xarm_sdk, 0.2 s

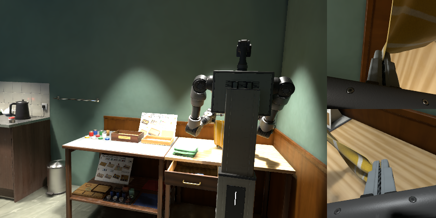R 680 -69 1083, 68 59 -45, 70 -69 15, 2. L 677 174 1084, 89 -12 -44, -44 6 -90, 2. Base. Camera -1502 104 1423, 96 25 -12, 26 -97 3
right.set_servo_cartesian([680.5, -68.6, 1082.9, 160.9, -61.7, 62.4])
right.set_gripper_position(17)
left.set_servo_cartesian([676.9, 173.6, 1083.8, -116.3, 0.2, -97.7])
left.set_gripper_position(15)
base.move(0.0, 0.0, 0.0)

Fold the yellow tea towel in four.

right.set_servo_cartesian([653.7, -72.5, 1072.9, 155.6, -59.6, 68.5])
right.set_gripper_position(25)
left.set_servo_cartesian([650.2, 169.6, 1073.9, -117.8, 0.0, -97.7])
left.set_gripper_position(1)
base.move(0.2, 0.0, 0.0)
